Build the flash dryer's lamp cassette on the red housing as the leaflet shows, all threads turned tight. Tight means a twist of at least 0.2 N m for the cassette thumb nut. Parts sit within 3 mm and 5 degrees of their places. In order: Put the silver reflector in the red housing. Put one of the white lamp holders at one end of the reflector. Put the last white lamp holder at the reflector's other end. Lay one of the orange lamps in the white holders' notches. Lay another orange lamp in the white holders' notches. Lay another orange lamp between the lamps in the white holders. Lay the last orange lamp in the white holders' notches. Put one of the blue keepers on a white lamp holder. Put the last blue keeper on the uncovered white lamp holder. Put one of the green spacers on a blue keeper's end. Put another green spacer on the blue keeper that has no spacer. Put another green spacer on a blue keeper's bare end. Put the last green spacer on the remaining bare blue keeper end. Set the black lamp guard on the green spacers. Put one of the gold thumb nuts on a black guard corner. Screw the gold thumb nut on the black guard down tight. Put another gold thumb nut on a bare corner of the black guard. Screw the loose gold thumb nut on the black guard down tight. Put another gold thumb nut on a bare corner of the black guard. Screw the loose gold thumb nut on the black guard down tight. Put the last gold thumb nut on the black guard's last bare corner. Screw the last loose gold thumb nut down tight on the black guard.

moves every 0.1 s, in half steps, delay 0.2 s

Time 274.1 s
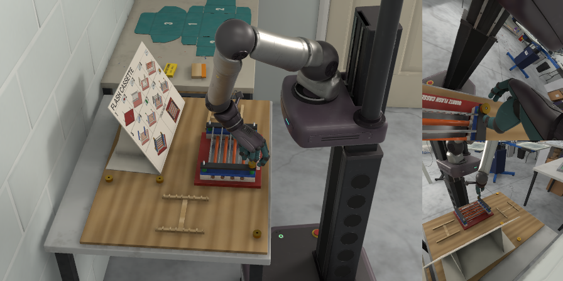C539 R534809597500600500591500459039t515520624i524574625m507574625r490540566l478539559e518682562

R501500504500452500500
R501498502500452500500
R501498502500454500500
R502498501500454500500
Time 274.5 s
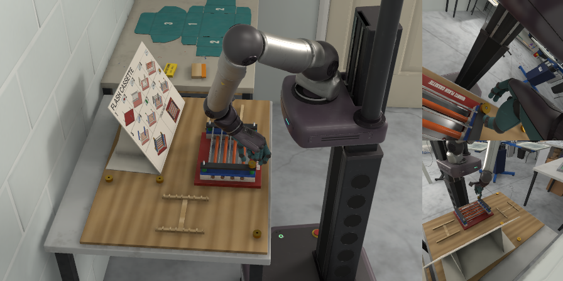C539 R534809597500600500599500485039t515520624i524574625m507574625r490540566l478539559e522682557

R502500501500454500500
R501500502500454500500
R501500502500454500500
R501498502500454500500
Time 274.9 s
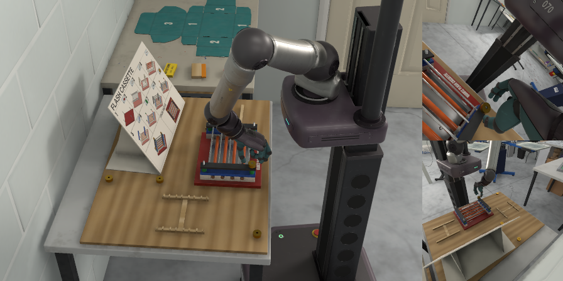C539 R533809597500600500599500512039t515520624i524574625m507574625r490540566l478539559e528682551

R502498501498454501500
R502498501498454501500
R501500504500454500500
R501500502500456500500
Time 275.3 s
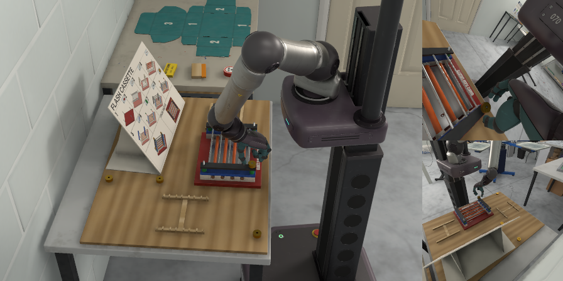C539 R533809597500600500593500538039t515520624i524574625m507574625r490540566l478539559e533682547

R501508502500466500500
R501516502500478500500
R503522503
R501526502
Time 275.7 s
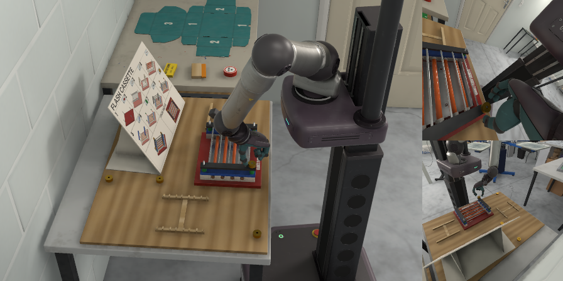C539 R533809597500600500580500560039t515520624i524574625m507574625r490540566l478539559e539681543

R502520501
hold
hold
hold
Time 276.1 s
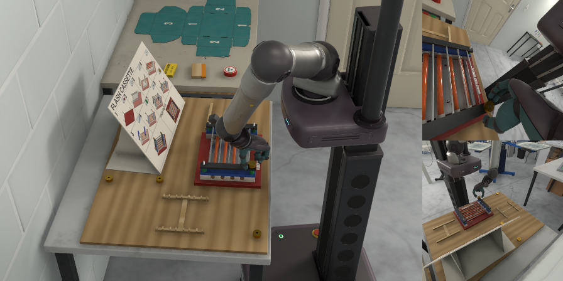C539 R533813597500600500577500563039t515520624i524574625m507574625r490540566l478539559e537685541

hold
R501498504t500505500i500496500m500495500
hold
Rt500505500i500496500m500494500
Rt500504500i500496500m500494500
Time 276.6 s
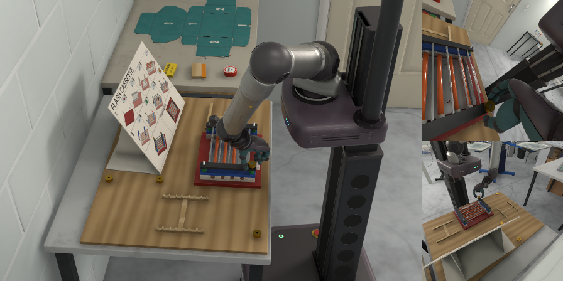C539 R533814597500600500577500563035t515522624i524572625m507571626r490540566l478539559e537686541

Rt500504500i500496500m500494500
Rt500504500i500496500m500494500
Rt500504500i500496500m500494500
Rt500502500i500496500m500499499
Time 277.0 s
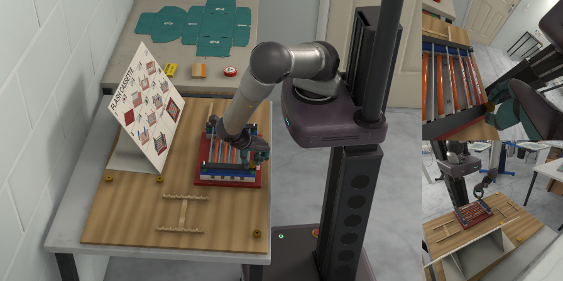C539 R533814597500600500577500563024t515527624i524567625m507564626r490540566l478539559e537685541

Rt500499500i500496500
Rt500502499i499500500m500497499
Rt501514496i499495498m499490497r500500499l500500499
Rt502524492i498490497m499486495r500500497l501500497
Rt502524492i498489496
Rm499487494r500500497l501501497
Rt504526490i498488496m499485493r500500497
Rt505529488i498487495m499484492l500500498
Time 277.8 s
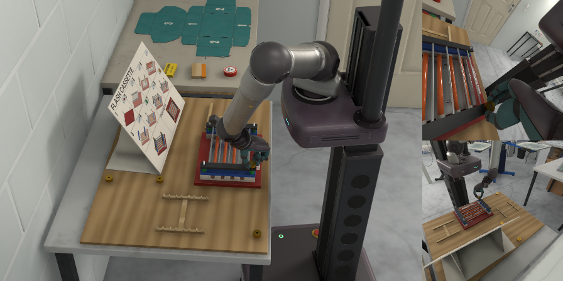C539 R533814597500600500577500563018t514530624i524563625m506562626r490540563l479539557e537686541

Rt505531487i498485495m500483492r500500497l500500498
R503498503501502502500l500500498
R503498503501514502500m499483492r500501497l500501498
R501498504500528500500l500501498
R501498504498540501500
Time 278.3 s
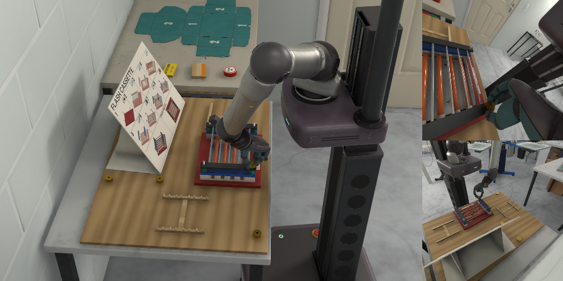C539 R534814597500600500578500563017t514531624i524562625m508562625r491540559l479540553e537686541

R501498502498544501500t507531487r499501499l500501499
R502498501500546500500
R502498499500544500500t511531487i498487495r499501499
R502498501500536500500
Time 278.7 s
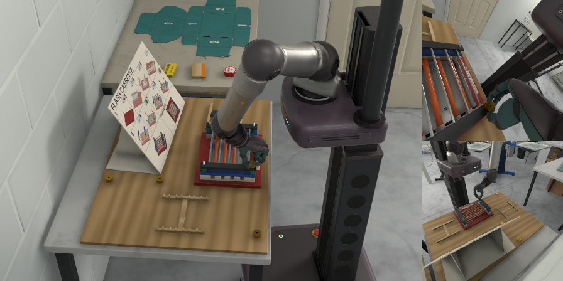C539 R533814598500600500589500545016t510531624i524561625m506562626r490541557l478541551e533685545

R502498501498526501500
R502498501498520501500t513530487r500501499
R502498501500516500500
R502498501500516500500
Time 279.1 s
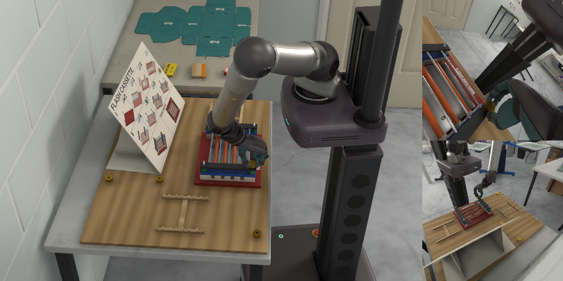C539 R533814598500600500596500527015t510531623i525561625m505561625r490542556l478542551e528686548

R502498501500518500500
R502498501498526501500i496486494
R502498501498532501500
R502498501500532500500
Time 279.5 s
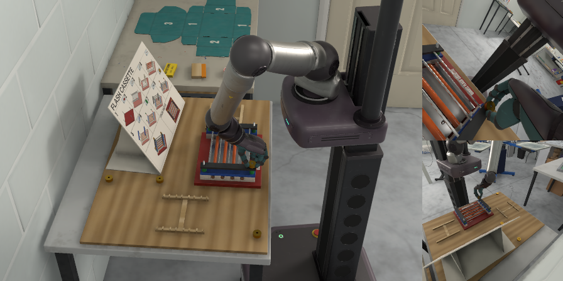C539 R533814598500600500598500518015t513532624i525561625m505561626r490543556l478542551e526686550

R504498499500526500500
R504498499500520500500t512530487i496487495m500482491
R504498499498518501500
R504498499498518501500
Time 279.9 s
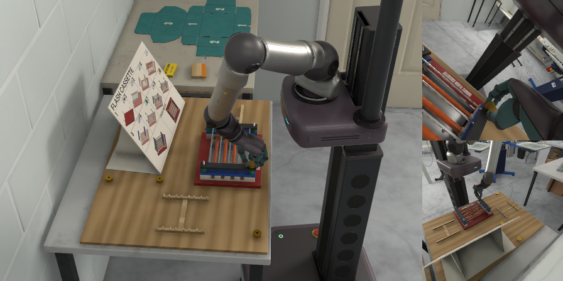C539 R533814598500600500600500502015t511532623i525560624m505562626r490543556l478542551e522686553

R502498499500518500500t514530487
R502500501500496500500
R501500504t515531487i496485494
hold
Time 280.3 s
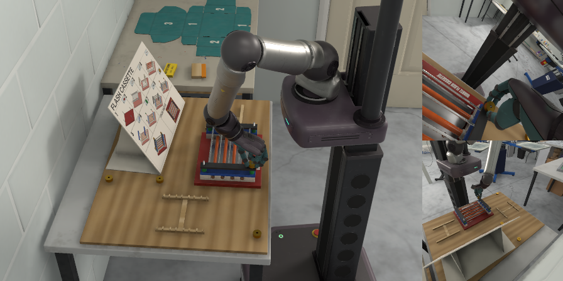C539 R533814598500600500600500493015t512531624i524562625m507561625r490543556l478542551e520686556

hold
hold
R501500504500508500500t514531486m499484492
R501500504500516500500
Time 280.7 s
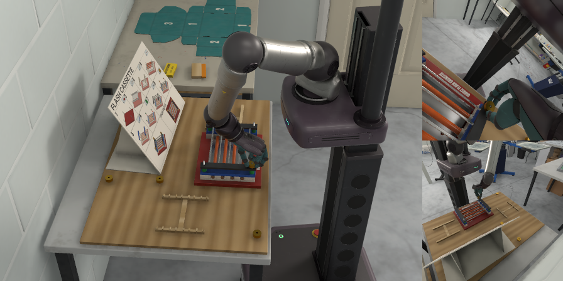C539 R533814597500600500600500498016t513531624i523562625m507561625r490543556l478542551e521686555

R500500506500522500500
R500500506501524502500
R500500506501526502500
R500500506501526502500
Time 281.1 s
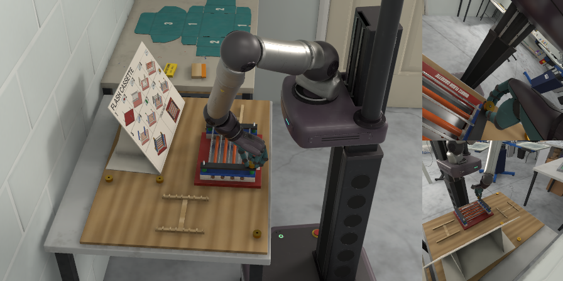C539 R533814597500600500600500490016t513531624i523562625m508561625r490543556l478542551e520686556

R500500506500526500500t516531486m497483492
R500500506500526500500
R502500506500522500500
R502500506500516500500
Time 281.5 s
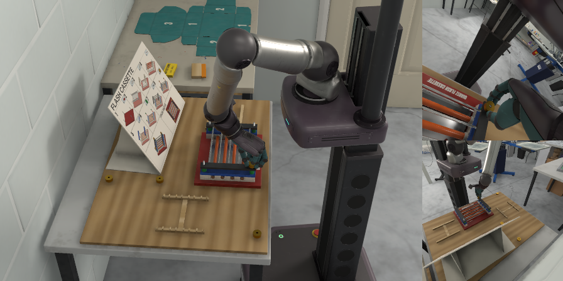C539 R533814597500600500597500477016t511531624i524562625m507562625r490543556l478542551e518686559

R502498508500512500500t518531486i497483493m500486493
R502498508501510502500
R502498508501510502500
R502498508502510501500
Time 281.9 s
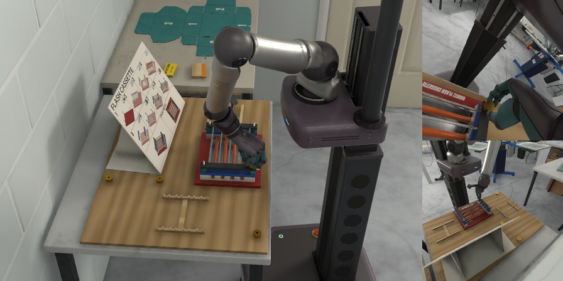C539 R533814597500600499595500469014t512532623i524563625m506559625r490543556l478542551e516686561

hold
hold
R503498510500504500500
Rt519531486i496481493m499487494
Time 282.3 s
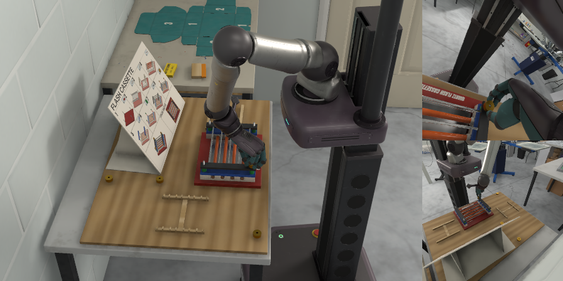C539 R533814597500600500594500465014t511532623i524563625m506559625r490543556l478542551e515686562

hold
hold
R504500507500510500500
R504500507500518500500
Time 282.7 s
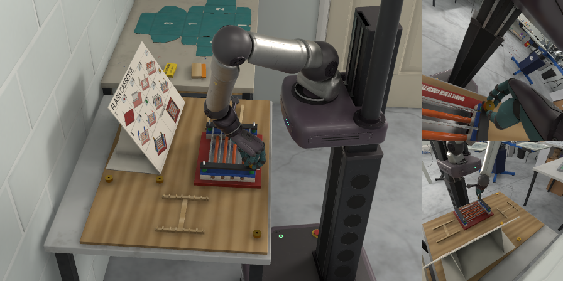C539 R533814597500600500594500465014t511533623i524563625m505558625r490543556l478542551e515686563

R505498509502524499500
R505498509502526499500i496480492m501490495
R505498509500526500500
R505500509501526502500
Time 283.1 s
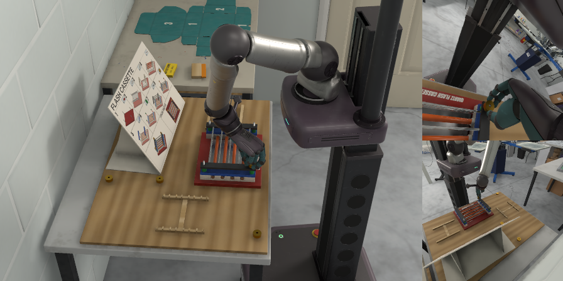C539 R533814597500600500590500457013t511533623i524563625m505558625r490543556l478542551e514686564

R505498511502522501500
R506498513502516499500
R506498513502512499500
R508498512500510500500
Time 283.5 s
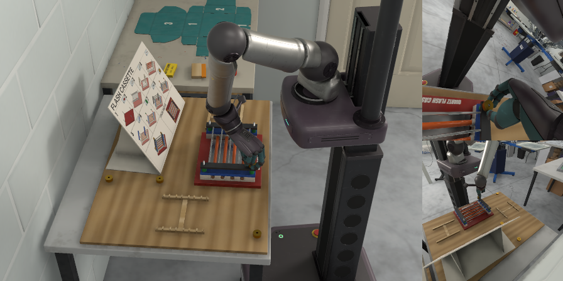C539 R533814596499600500584500446012t512534623i523564625m506557624r490543556l478542551e512685567

R508498512502510499500
R508498512502512499500
R508498512502516499500
R508498514502518499500
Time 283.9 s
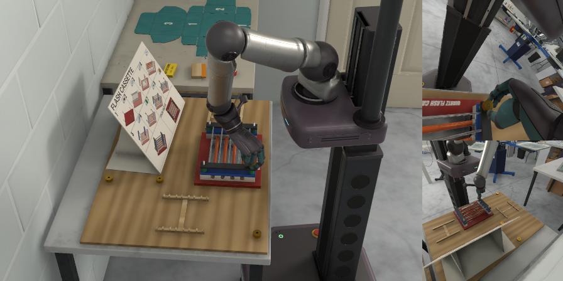C539 R532814596500600499581500442012t511534623i523564625m506557624r490543556l478542551e511685569

R508498514502516499500t507527488i499485495m499490495
hold
hold
Rt511526489i497481493m500490495
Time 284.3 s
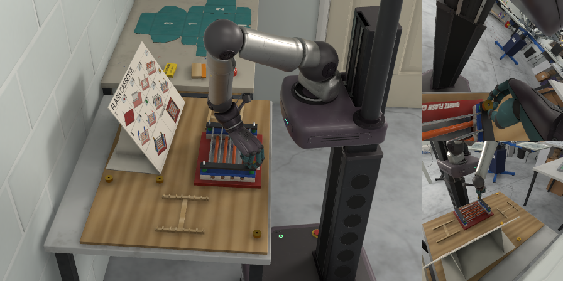C539 R532814597500600499576500435007t509537622i524564625m506552622r490543556l478542551e510685571

hold
hold
R503500503500500500500t510525489i496481494m498490495
hold
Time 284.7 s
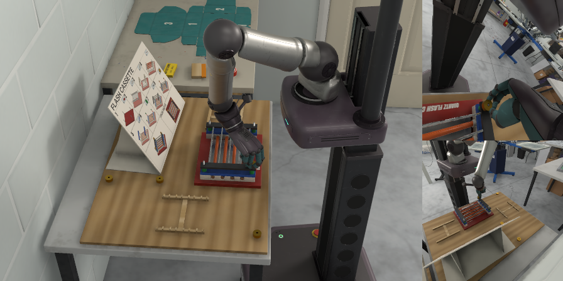C539 R532814596500600499575500434003t508540621i525563625m507552622r490543556l478542551e510685571

hold
hold
R501500502500500500500
Rt511526489i496481493m501491496
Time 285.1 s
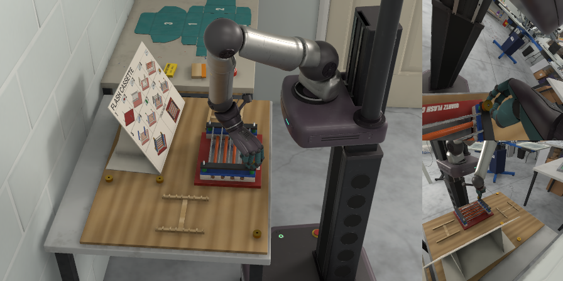C539 R532814596500600499575499434002t507540621i525563626m504550622r490543556l478542551e510685571

hold
Rt511525489
R502500501500500500500t511525488i496479492m499493496
Rt511524488
Rt511523487m500494496
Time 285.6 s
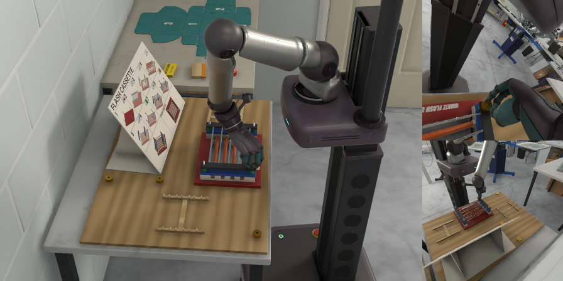C539 R532814596500600499575499434000t507541622i525563626m506548622r490543556l478542551e510685571

Ri495479493m502495497
Rt510518490i496484494m501496497
Rt504505497i498494498m499501500
Rt501496499i500501500m498504501
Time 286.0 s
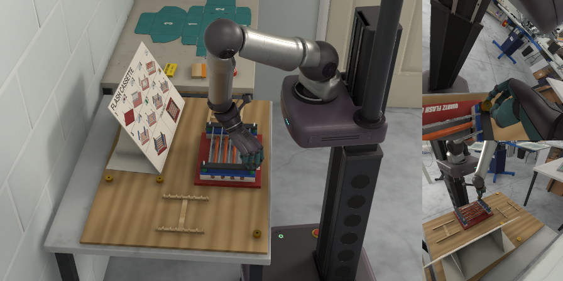C539 R532814596501600499575499433000t508540621i526562626m504549622r490543556l478542551e510685571

Rt501494500i500504500m498506502
Rt501493500i501505500m498507501
Rt504482502i500514499m498519502r500498503l500499503
Rt505484503i499510499m500518502r500498506
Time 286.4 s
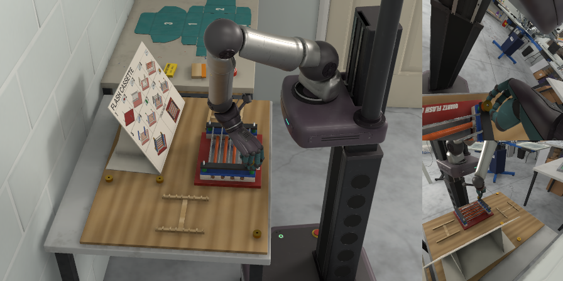C539 R532814596501600499575499434008t508536620i525564626m502553623r490543556l478542551e510685571

Rt505490503i498504500m502513502r500499505l501498506
Rm504505501r500500503
Rt502501501i499498500m504502500r500500502l500500503
Rm503501500r500500502l500500502
